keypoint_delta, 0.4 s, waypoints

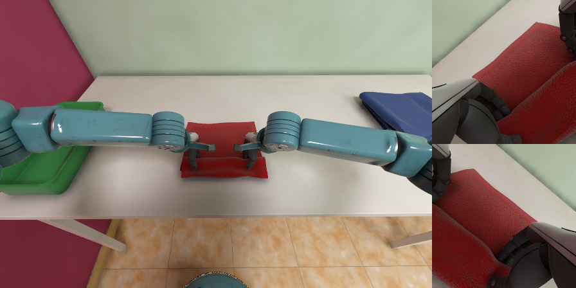R 104 464 319, -9 98 -16, 0 16 99, 26, tips 15 25 124, 21 65 125, 4 67 125. L -68 465 320, 8 98 -17, 0 -17 -99, 35, tips 15 -22 124, 21 -72 125, 4 -73 125. Base. Head 0 50. Camera 1291, 0 77 64, 100 0 0

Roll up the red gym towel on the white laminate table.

R500502500500496488500501496t500502500i500501500m500501500 L500501501501501513501496470t501484497i500510498m500506499 B500500500
